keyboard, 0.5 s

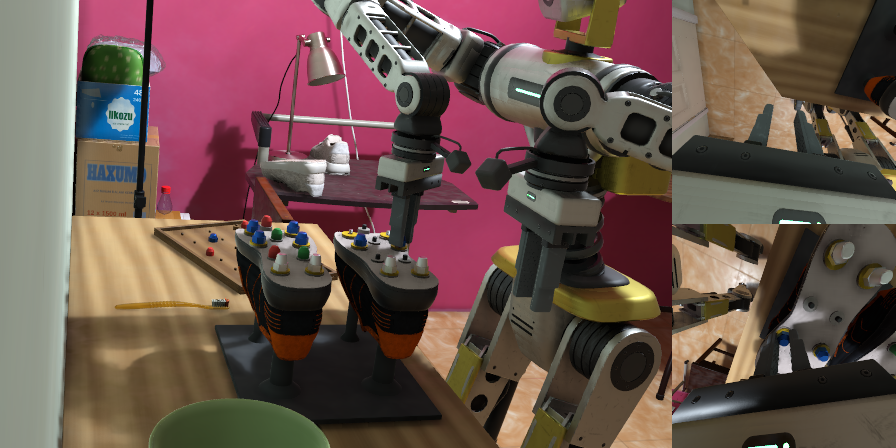R 140 359 1192, 0 100 0, -58 0 -82, 16. L 249 303 849, 0 100 0, -26 0 97, 30. Base. Camera 1350, 3 28 96, 99 -12 0

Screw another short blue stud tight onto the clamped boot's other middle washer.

R> a1 q7 z11
